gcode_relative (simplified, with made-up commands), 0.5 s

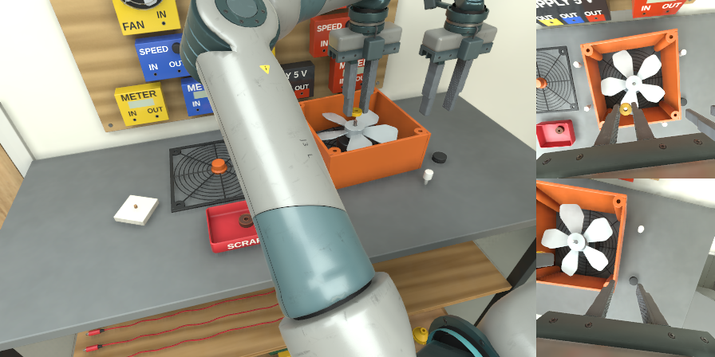R 579 -153 142, 1 0 -100, 5 -100 0, 49. L 611 26 155, -1 0 -100, 5 -100 0, 27. Base. Camera 3 355 546, 74 -15 -66, -24 -97 -5

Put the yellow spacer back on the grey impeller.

T1 G91 G1 X-10.4 Y-18.8 Z-76.3
T2 G91 G1 X24.3 Y-16.6 Z-13.5 A0.0 B0.0 C0.0 S0.0
